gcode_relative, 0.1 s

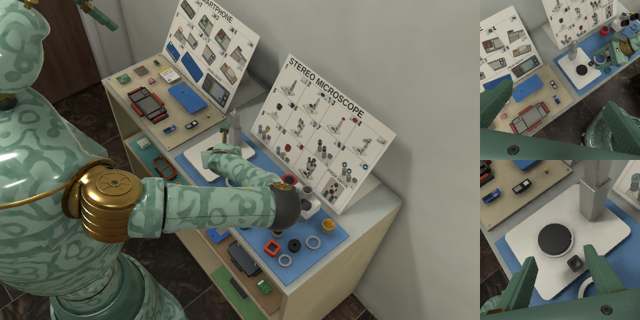R 479 -112 99, 45 50 -74, 75 -66 1, 57. L 453 175 496, 40 -46 -79, -85 -50 -14, 110. Base. Camera -123 -657 1139, 48 37 -80, 61 -79 0

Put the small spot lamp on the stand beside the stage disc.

T1 G91 G1 X-3.8 Y-6.0 Z2.1 A1.8 B-1.4 C2.5 S53.8
